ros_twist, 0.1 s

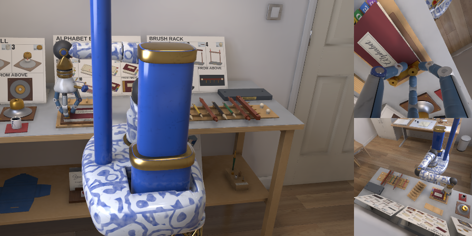R 411 268 853, 1 0 -100, -41 91 0, 29, tips 0 -22 146, 19 11 147, -19 11 146. Base. Camera -1033 200 1476, 88 -24 -41, -23 -97 6

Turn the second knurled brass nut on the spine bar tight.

twist: {linear: {x: 0.006, y: 0.003, z: 0.005}, angular: {x: -0.02, y: -0.02, z: 2.08}}
gripper: {position: 0.029}
thumb: {thumb_x: 0.000, thumb_y: 0.000, thumb_z: 0.000}
index: {index_x: 0.000, index_y: 0.000, index_z: 0.000}
middle: {middle_x: 0.000, middle_y: 0.000, middle_z: 0.000}
cmd_vel: {linear: {x: 0.000, y: 0.000}, angular: {z: 0.00}}
